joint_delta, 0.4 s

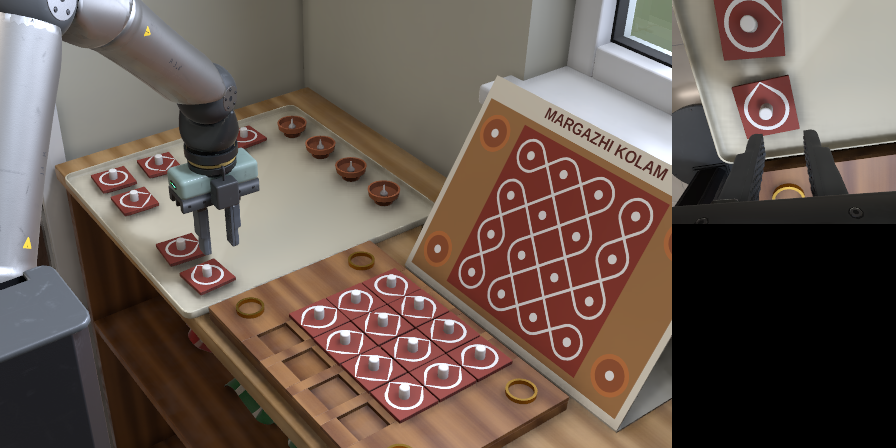R joints 45 28 -13 107 8 46 -58, 319 -403 78, -1 0 -100, -8 -100 0, 31. Torso joints 458. Camera -678 102 851, 68 -48 -56, -58 -82 0

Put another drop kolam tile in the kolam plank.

R434560514412504524590500
